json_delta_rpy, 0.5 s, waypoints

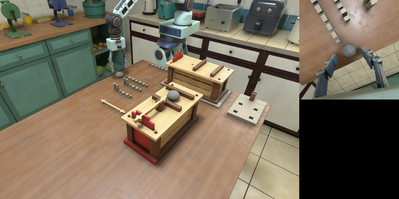R -52 -618 78, 0 0 -100, -22 -97 0, 78. Base. Camera 787 -1334 625, -50 62 -60, 78 63 0

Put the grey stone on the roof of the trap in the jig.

{"arm": {"position": {"x": 0.8, "y": 0.2, "z": -53.2}, "rotation": {"roll": -0.3, "pitch": 0.0, "yaw": 0.0}}}
